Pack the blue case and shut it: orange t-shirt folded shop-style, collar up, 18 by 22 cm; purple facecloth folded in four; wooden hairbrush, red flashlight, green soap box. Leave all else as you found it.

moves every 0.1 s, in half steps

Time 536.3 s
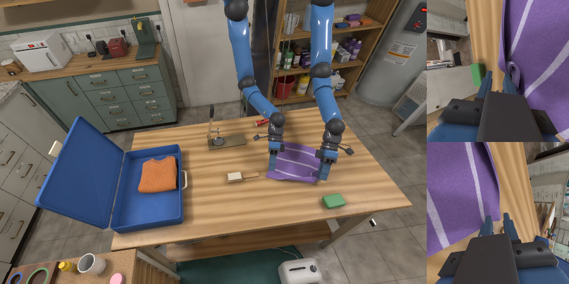C549 R554701377485571431478429433026e537660494 L607702362475571434519570569026e627642478

R501460511511500496500 L505458509511500496500
R502464512514500497500 L505464513513500495500
R503472514516500496500 L506472515514500497500
R505480520518502495500 L508480518516500496500
R511488533520502495500 L515486531521502493500
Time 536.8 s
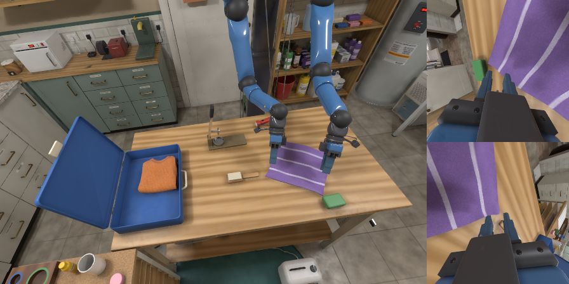C549 R556694382488580442475441423026e538659491 L608694367478581445522559578026e627642479

R519490546524502493500 L521490541523502492500
R524492560527502494500 L526492554525502491500
R529492568529502495503 L531492563528504489500
R530494573531504494500 L532494565530504488500
R528496569530504492500 L528498562527502487500
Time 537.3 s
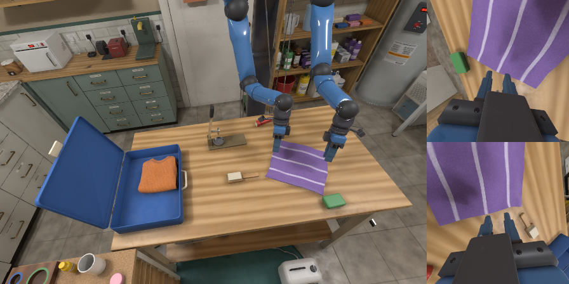C549 R563692400492593465470464411029e540659492 L616692382486593467529535589026e629644480

R525502564528502493500 L523502558527502487500
R520508560528502493500 L520506555528502489500
R515514556528502493500 L518514552526502490500
R513522552528502493500 L517524550526502490500
R513530552526502492500 L513532548526502490500
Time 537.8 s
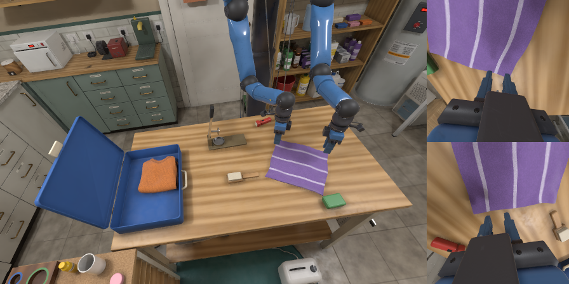C549 R567695414497599488468488406029e540659492 L621695396495599489532512594026e629645481

R510532547524502493500 L513530543524502489500
R507520528516502496500 L509520527515502494500
R503506510
hold
R500500500
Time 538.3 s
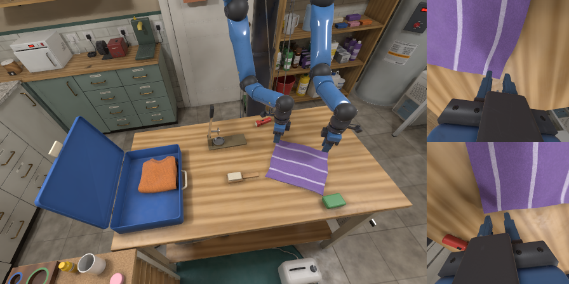C549 R569699421500600500466500406029e540660493 L623699401500600501534500594026e628644481

R501502502 L500502500
R514514508500506500500 L506514494500506500500
R525528516500512500500 L513526490499512498500
R524530514501512502500 L511530491497514499500
R517528509501512502500 L508528493498512501500
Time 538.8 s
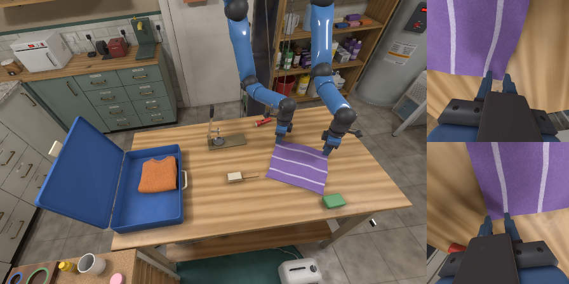C549 R573704423500600500460500408029e541660495 L625704400500600500541500591026e629643480

R509524504 L504524495
R504520503 L502520499
R499512503 L500512500
hold
R501500502499500498497
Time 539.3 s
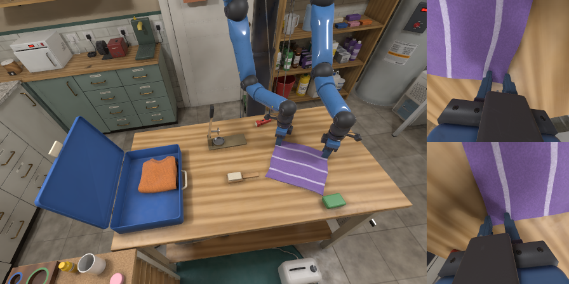C549 R574709424500600500457500410029e541660495 L626709399500600500543500590026e629643479

R501500502500500500496
R500500500500500500509
hold
hold
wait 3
R500502500 L501502502
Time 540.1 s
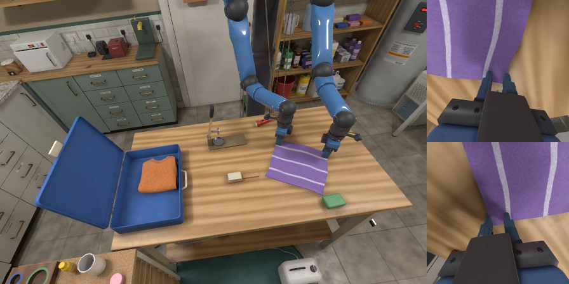C549 R574709424500600500457500410028e541660496 L626709399500600500543500590026e629643479

R500504500 L501504502
R498506501
L500502500500502500500
L500504500
hold
R500506500 L500504500
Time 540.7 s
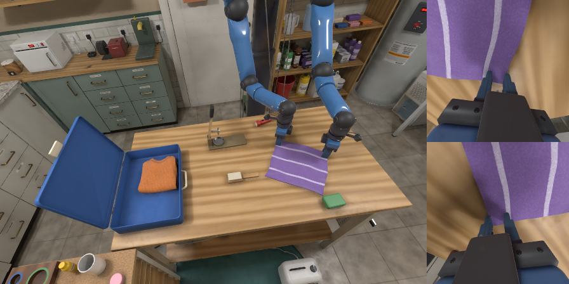C549 R574709424500600500457500410028e541661496 L626709399500600500544501590026e629643479

R500506500501500502494 L500506500500500500495
hold
L500504500
hold
L500506500
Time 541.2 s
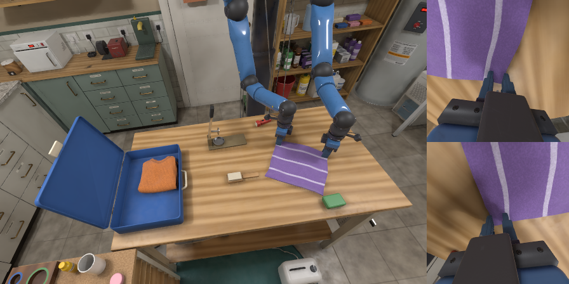C549 R574709424499600500457499410022e541660495 L626709399500600499544501590021e629643479

hold
R498506501502500499494 L500506500502500499494
hold
hold
hold
R501508502500500500494 L500504500500500500494
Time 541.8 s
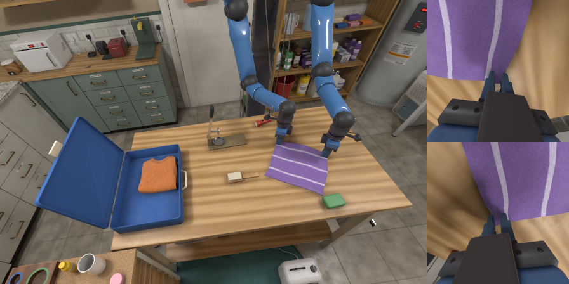C549 R574709424500600500457500410017e541660495 L626709399500600500544500590016e629642479

hold
R498506501
L500506500
R498508501503500501496 L500506500500500500496
hold
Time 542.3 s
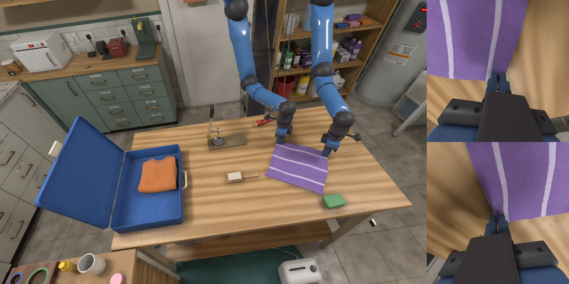C549 R574709424500600500457500410008e541660495 L626709399500600499544501590007e629643479

L500506500
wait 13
L501508502
hold
L500506500
hold
hold
hold
hold
hold
hold
hold
L500508500
hold
L501506502
hold
hold
